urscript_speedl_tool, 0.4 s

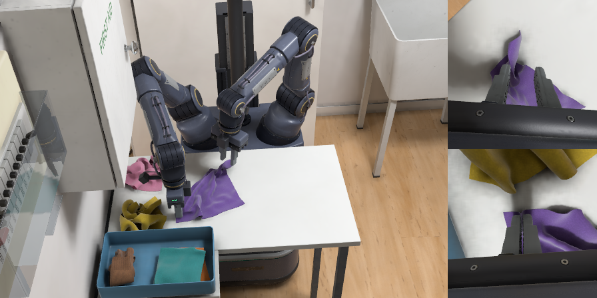R -200 1269 1152, 1 100 -4, -6 4 100, 2. L -48 1228 1339, -9 100 0, 80 7 -60, 30. Base. Camera 2169, -3 66 75, 100 5 0

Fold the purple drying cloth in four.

speedl(in_tool([-0.001, 0.000, 0.000, 0.00, 0.00, 0.00]), a=5) # right
rq_move(255) # right
speedl(in_tool([-0.065, 0.080, -0.004, -0.07, 0.08, 0.63]), a=5) # left
rq_move(167) # left
set_base([0.000, 0.000, 0.000])
